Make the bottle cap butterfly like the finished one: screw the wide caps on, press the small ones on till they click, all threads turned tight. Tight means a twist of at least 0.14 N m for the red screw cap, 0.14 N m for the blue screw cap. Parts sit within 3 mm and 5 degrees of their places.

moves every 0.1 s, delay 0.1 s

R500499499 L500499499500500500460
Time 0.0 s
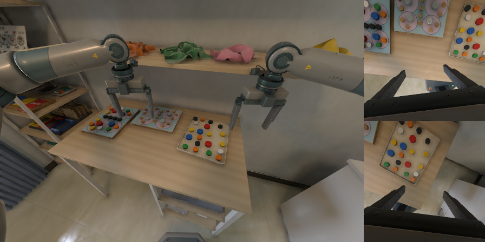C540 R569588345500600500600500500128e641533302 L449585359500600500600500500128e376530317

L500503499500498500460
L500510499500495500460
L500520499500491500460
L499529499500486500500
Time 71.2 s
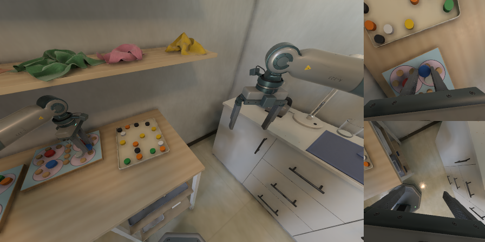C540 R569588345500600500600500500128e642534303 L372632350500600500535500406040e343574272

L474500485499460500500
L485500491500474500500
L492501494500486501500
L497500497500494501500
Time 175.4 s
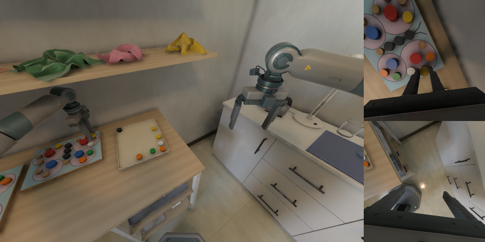C540 R569588345500600500600500500128e641534302 L365633374499600499478500598030e352574290

hold
hold
L502499500
hold
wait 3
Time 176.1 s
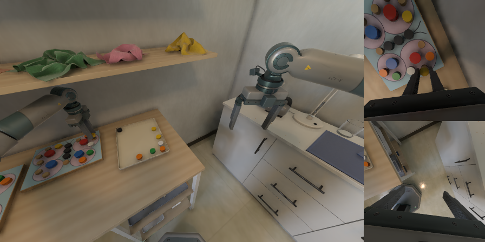C540 R569588345500600500600500500128e641534302 L366634374499600499478501598030e352574291

L500504499
L499510499
L499514499
L500515499
L501511499
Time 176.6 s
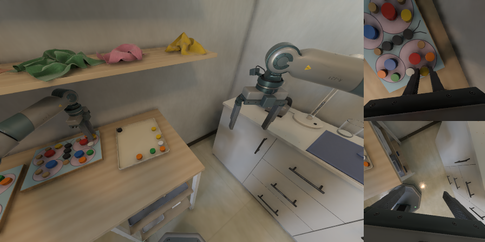C540 R569588345500600500600500500128e641534302 L365636374499600499479501598030e352575291

L501506499
L501502499
L501502499500500499510
L501502499500500499506
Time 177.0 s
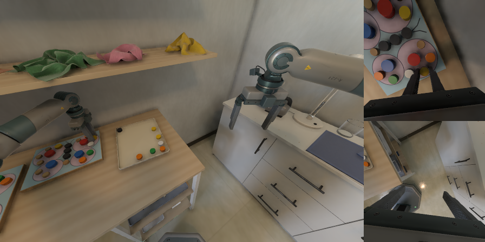C540 R569588345500600500600500500128e641534303 L365639374499600500478500598030e352576290

hold
hold
L500496499
L500488499
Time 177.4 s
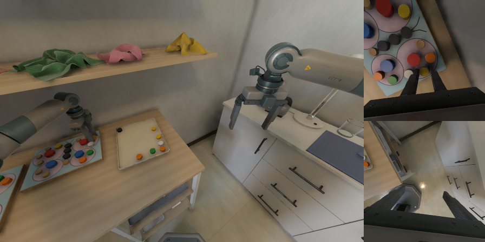C540 R569588345500600500600500500128e642534302 L366640374500600499478501598036e352576290

L500480499
L501481499
hold
hold
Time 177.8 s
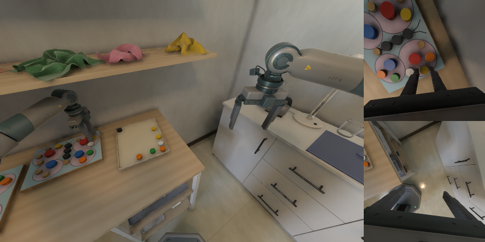C540 R569588345500600500600500500128e641534302 L366635374500600500479500598036e352575290

hold
L500500499500500500478
hold
hold
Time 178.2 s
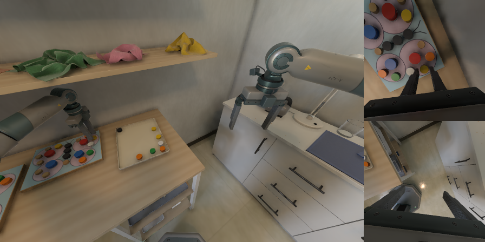C540 R569588345500600500600500500128e641534302 L366635374500600500478501598025e352574290

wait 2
L501501499
L501505499
L501513499
L500518499
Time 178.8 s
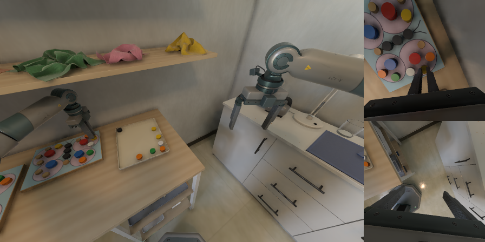C540 R569588345500600500600500500128e641534302 L366636374500600499478501598014e352575290

L500515499
hold
hold
L500514499499500500500
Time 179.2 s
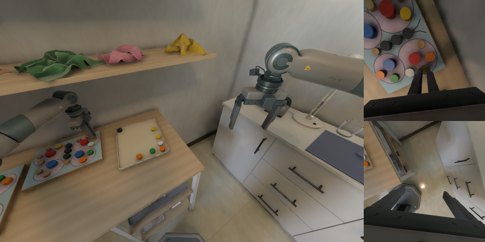C540 R569588346500600500600500500128e641534304 L365637375500600501478500598014e351576291

hold
L500512499
L500504499
L501494498
L508486496500504500500
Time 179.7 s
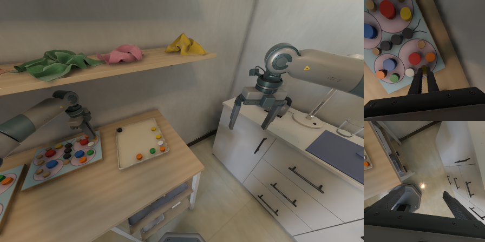C540 R569588346500600500600500500128e641534304 L365637375500600500478500598014e352576292

L517480492500508500500
L530481486501513500500
L541489481500516500526
L551496479500519500500
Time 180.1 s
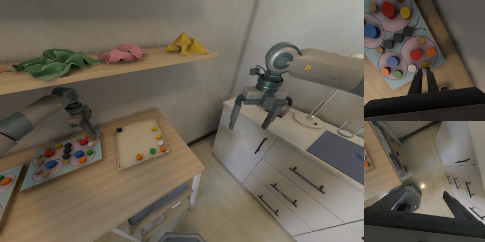C540 R569588345500600500600500500128e642534302 L370632372500600500486500599014e352574290

L557500477500519500500
L559500476500520500500
L560499475499519499500
L560498475499520499500
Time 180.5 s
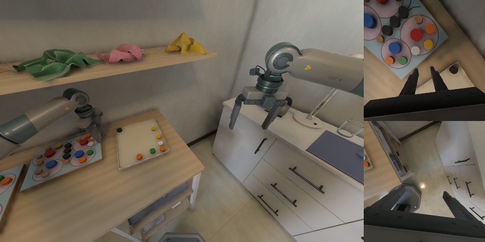C540 R569588345500600500600500500128e641534302 L389632365499600501508500600040e351575289

L560499475499519499500
L560500475500519500500
L560500475500519500500
L560499475499519499500
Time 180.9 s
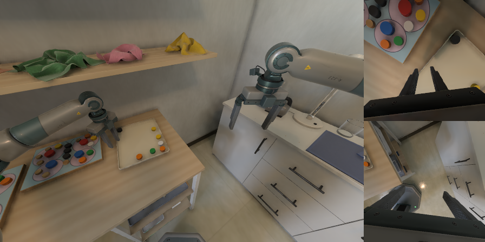C540 R569588345500600500600500500128e641534303 L409632357499600500531500595040e355578293

L559500476499520499500e521504525
L555505478499520499500e521500525
L549510480500519500500e521502523
L539513483500516500500
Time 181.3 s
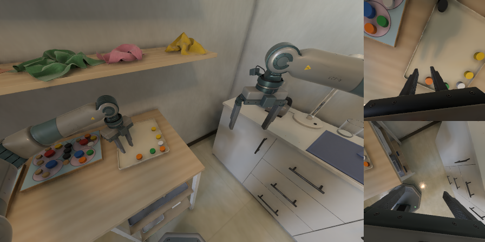C540 R569588345500600500600500500128e641534303 L430632349499600500553500585040e361580301

L528511487500512499500
L517508492500508499500
L509504495
hold
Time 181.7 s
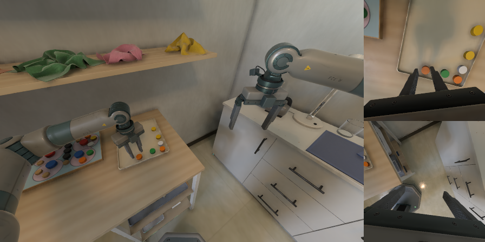C540 R569588345500600500600500500128e641534302 L441637345500600500566500575040e366582306

L501500499
hold
hold
L500499499
hold
hold
L499499499
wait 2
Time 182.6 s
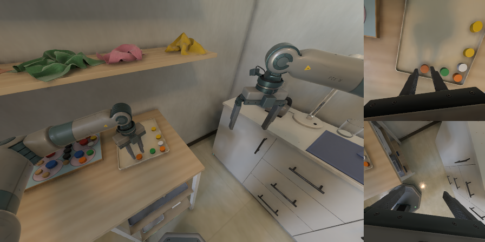C540 R569588345500600500600500500128e641534302 L442637344500600500567500574040e367583307

hold
L500507499
L501513500
L501516499
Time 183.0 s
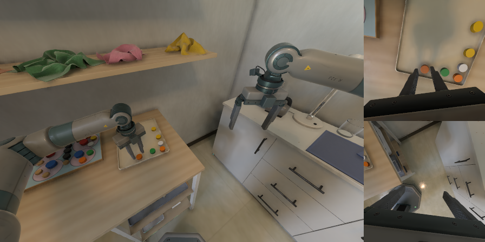C540 R569588345500600500600500500128e641534303 L442638344500600500567500574040e367583306

L501513500
L500508499500500500500
hold
hold
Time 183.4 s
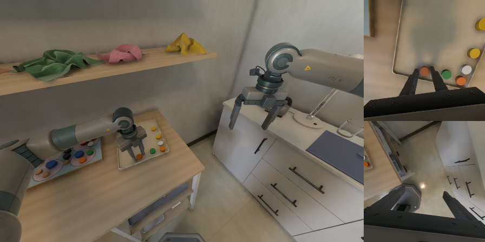C540 R569588345500600500600500500128e641534302 L442643344500600500567500574040e367585306

hold
L500500499500500500460
hold
hold
hold
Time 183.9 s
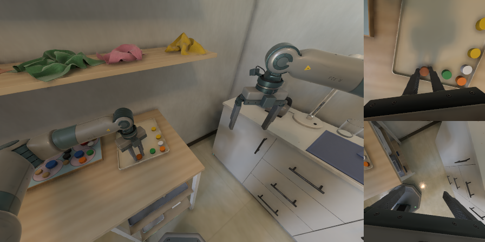C540 R569588345500600500600500500128e641534302 L442643344500600500567500574031e367585306

L500494499
L500484499
L495476500
L487472501500499500500
L474476501500498500500
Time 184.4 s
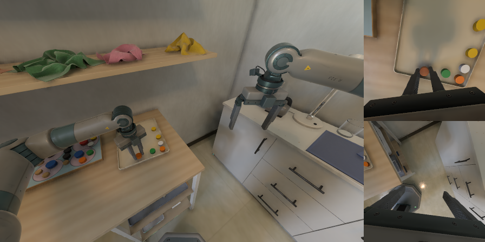C540 R569588345500600500600500500128e641534302 L442640344500600500567500574031e367584306

L461482502500497500500
L449489503500496500500
L441494503500496500500
L437498503500496500500
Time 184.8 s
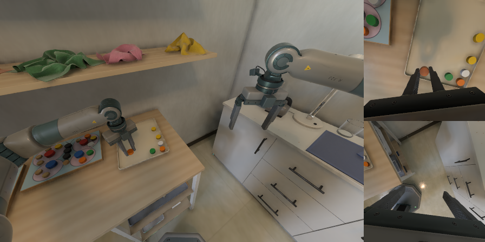C540 R569588345500600500600500500128e641534302 L433633345500600500565500576031e359578300

L435499504500496501500
L434499504500496501500
L434499504500496501500
L434499504500496500500
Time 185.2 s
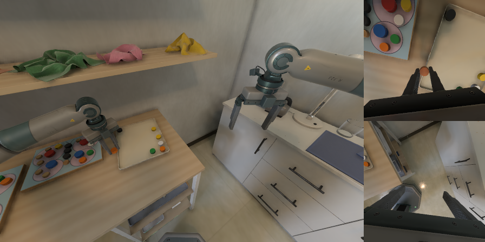C540 R569588345500600500600500500128e641534303 L408632347500600500561500579031e349574286

L435499504501496500500
L435499505501495500500
L435499504501496501500
L435499504500496501500
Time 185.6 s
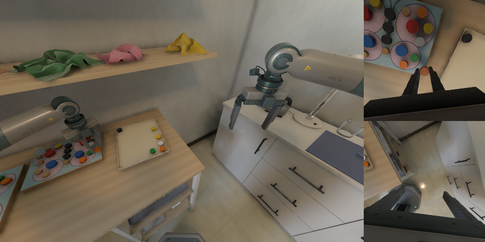C540 R569588345500600500600500500128e642534303 L385632348501600500557500582031e343569275

L434499504500496501500
L435499504500496501500
L435499504501496501500
L435499504501496501500
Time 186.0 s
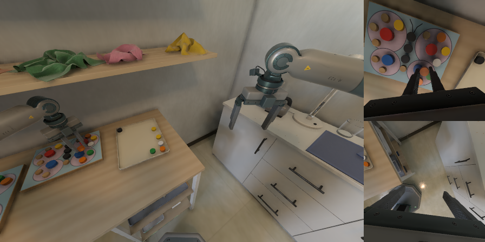C540 R569588345500600500600500500128e642534303 L363632350501600499553500585031e340567268

L434498504501495501500
L435498504500495501500
L435498504500496501500
L439499504500496501500e504498513
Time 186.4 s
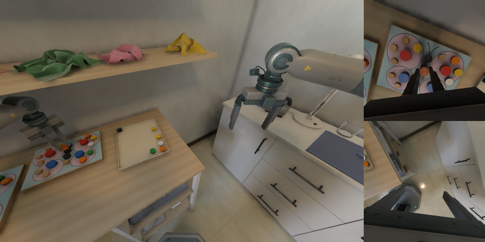C540 R569588346500600500600500500128e642534303 L340632351501600500548500588031e339565266

L443499504500496501500
L453500503500496502500
L465501501
L478503500501498502500
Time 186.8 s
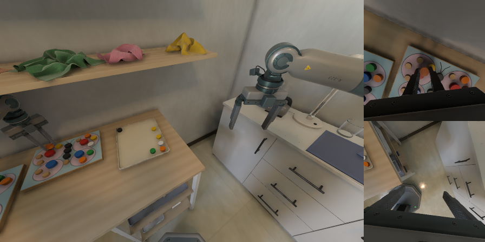C540 R569588345500600500600500500128e642534303 L319632353501600499544500590031e341565271

L487502501
L493501501
L498500501500500500500
L500499500
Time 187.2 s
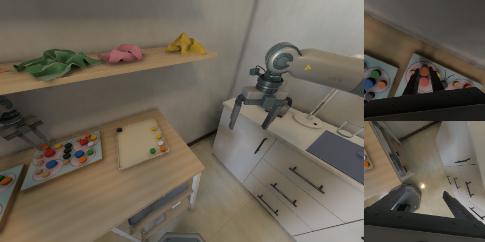C540 R569588345500600500600500500128e642534303 L313633353500600500542500591031e342565273

hold
hold
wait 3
L502498500
hold
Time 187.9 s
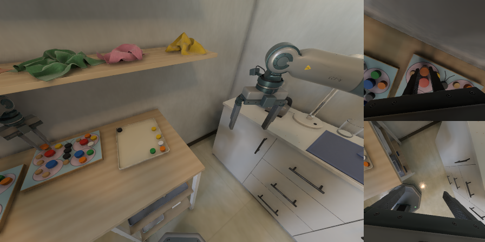C540 R569588345500600500600500500128e642534303 L312634353500600500542500591031e342565273

L502498500
hold
hold
L502504500
L502509500
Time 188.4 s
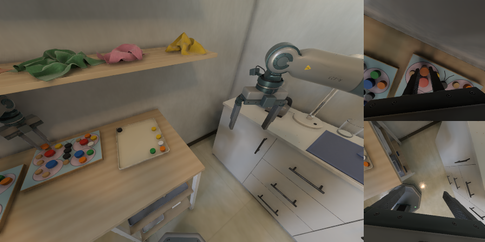C540 R569588345500600500600500500128e642534303 L313633354500600500542500591031e342565273

L502514500
L501514499
L501511499
hold
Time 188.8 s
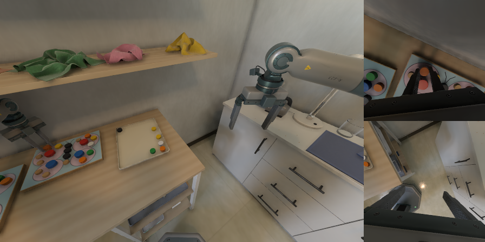C540 R569588345500600500600500500128e642534303 L313637354500600500542500591031e342567274

L501502499
L501502499500500500510
L501502499500500500505
hold
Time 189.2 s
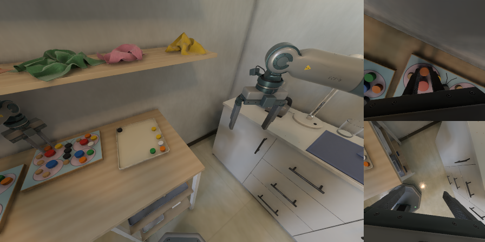C540 R569588346500600500600500500128e641534303 L313639354500600500542500591038e342567274

hold
L501495499
L501487499
L501480499
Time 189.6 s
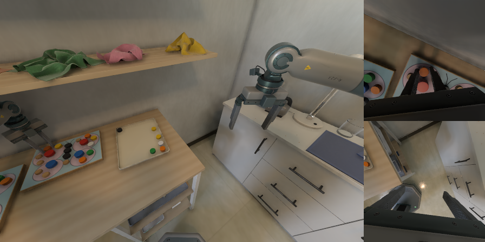C540 R569588345500600500600500500128e642534303 L313640354500600500542500591036e342568274

L501482499
hold
hold
hold
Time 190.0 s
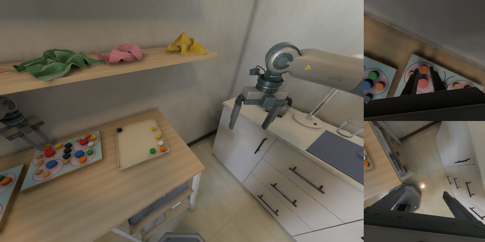C540 R569588345500600500600500500128e642534303 L313635354500600500542500591036e342566274

L501499499500500500478
hold
hold
hold
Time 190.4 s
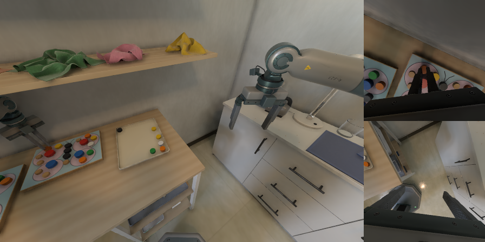C540 R569588345500600500600500500128e642534303 L313635354500600500542500591014e342566274

hold
L501501499
L501505499
L501512499
L501517499
L501515499
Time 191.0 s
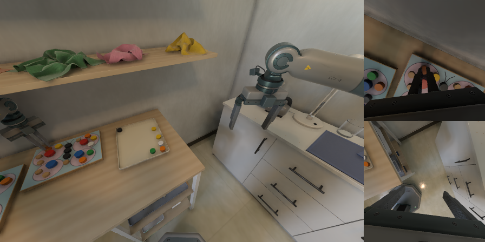C540 R569588345500600500600500500128e642534303 L313637354500600500542500591014e342567274

hold
hold
hold
hold
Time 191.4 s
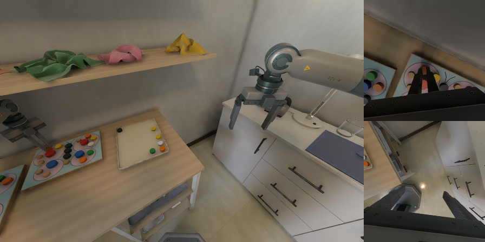C540 R569588346500600500600500500128e640534304 L312637355499600501542500591014e341567275

L501504499
L502494499
L509486501
L519480504500499500500
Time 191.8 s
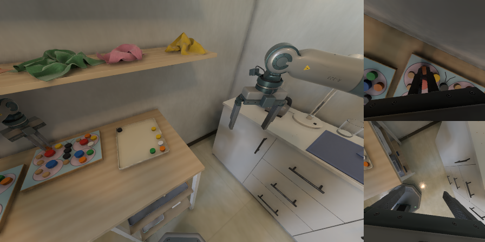C540 R569588346500600500600500500128e641534303 L313637354500600500542501591014e342567274

L533481508500498500500
L546488512500497500526
L556496516500497500500
L561499519500497500500
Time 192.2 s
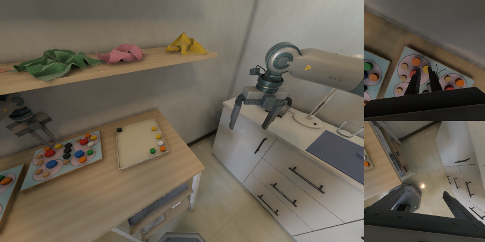C540 R569588345500600500600500500128e641534303 L324632357499600500540501592038e342566274

L564499520500497499500
L566498519500497499500
L566498519500497499500
L566498519500497500500
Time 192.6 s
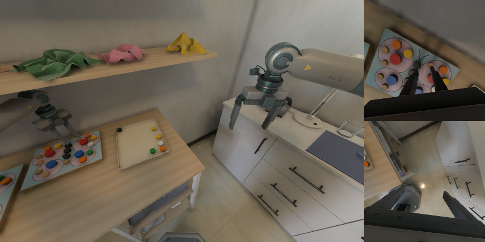C540 R569588345500600500600500500128e642534303 L346632364500600499537501593040e345568279

L565499519500497500500
L566499519500497500500
L565499519500497499500
L565499520501497499500
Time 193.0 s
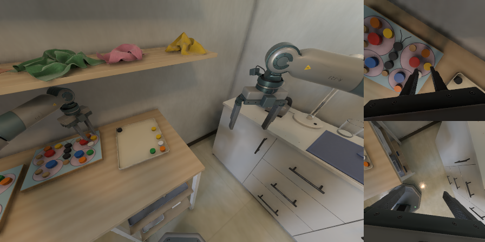C540 R569588345500600500600500500128e641534303 L369632372499600499533501594040e350571288

L565499519
L565499519500497500500
L566499519500497500500
L566499520500497500500
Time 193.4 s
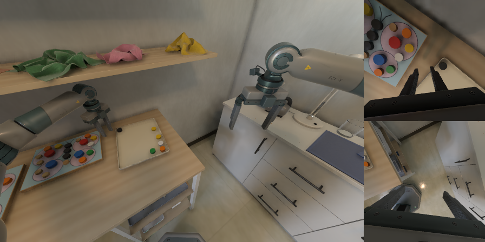C540 R569588345500600500600500500128e641534303 L391632379500600500530500595040e358574299

L565498519500497500500
L565498519500497500500
L565499519500497499500
L565499519501497499500
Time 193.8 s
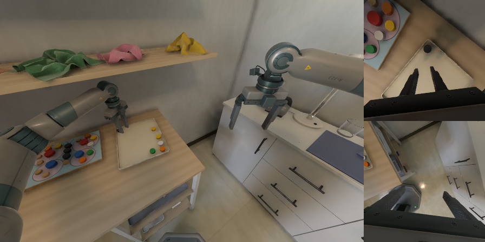C540 R569588345500600500600500500128e641534302 L413632386499600499526501597040e370576312

L564499519501497500500
L564500519501497500500
L560505518500497500500
L554510516
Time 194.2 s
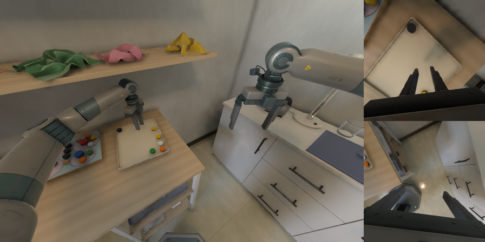C540 R569588345500600500600500500128e641534302 L436632393500600499523501597040e385577323

L542512512501498500500
L530511508501498500500
L518508505
L509504502
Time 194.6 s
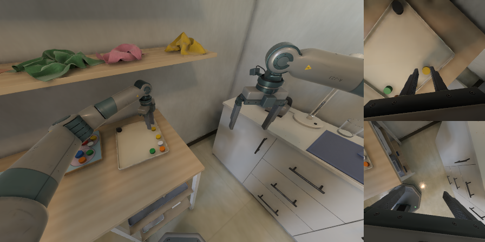C540 R569588345500600500600500500128e641534302 L450636398499600499520501598040e398578330

hold
L500500499
hold
hold
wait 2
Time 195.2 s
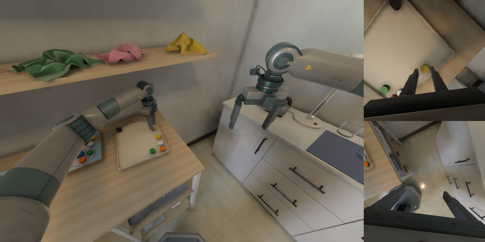C540 R569588345500600500600500500128e641534302 L451637398500600500520500598040e401579330

hold
L499499499
L498499498
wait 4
L500506500500498500500
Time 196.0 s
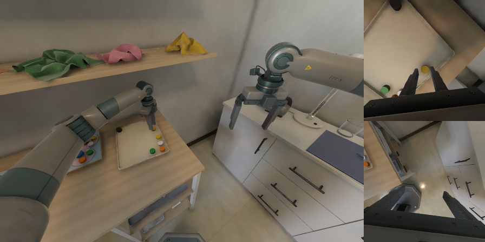C540 R569588345500600500600500500128e641534302 L451637398500600500520500598040e400579330

L501513500500497500500
L501516499500497500500
L501513499
L500508499
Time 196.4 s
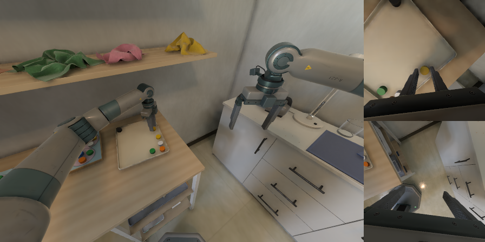C540 R569588345500600500600500500128e641534302 L451640398499600500517501599040e401581330

L500504499
hold
hold
L499499499500500500460
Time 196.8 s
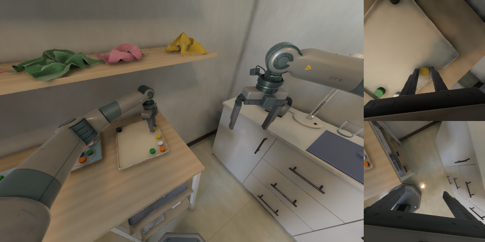C540 R569588345500600500600500500128e641534302 L451643398500600500517500599040e401582330

hold
hold
hold
L500493499
L500484499
